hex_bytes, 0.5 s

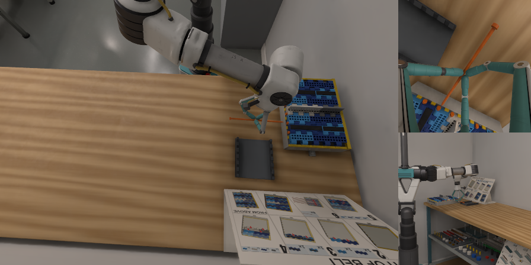R 211 658 279, 0 100 -9, 6 9 99, 5, tips 0 -10 166, 7 5 166, -7 5 166. Base. Camera 682, 0 94 34, 100 0 0

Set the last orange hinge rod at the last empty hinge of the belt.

7E8CB27A97517EE7F1FC9800800800800800800800800800800800800
